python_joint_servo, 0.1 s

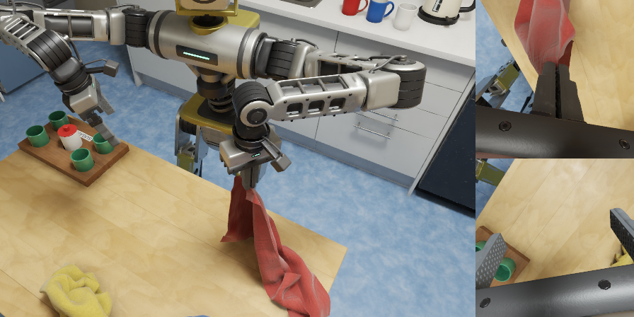R joints 108 41 -88 107 -56 90 -64, 359 -98 1131, -20 25 -95, 73 68 3, 110. L joints 128 61 -113 119 -70 91 -77, 363 250 1095, 0 0 -100, 74 -67 0, 2. Torso joints 447. Base. Camera 832 422 1691, -64 -27 -72, -40 92 1
right.servo_j([1.891, 0.723, -1.532, 1.872, -0.982, 1.571, -1.121])
right.gripper.move(0.110)
left.servo_j([2.233, 1.063, -1.979, 2.079, -1.213, 1.585, -1.349])
left.gripper.move(0.002)
torso.move(0.447)
base.move(0.000, 0.000, 0.000)

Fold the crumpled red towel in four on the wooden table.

right.servo_j([1.881, 0.738, -1.527, 1.873, -0.974, 1.556, -1.117])
left.servo_j([2.238, 1.055, -1.973, 2.073, -1.202, 1.591, -1.331])
left.gripper.move(0.000)
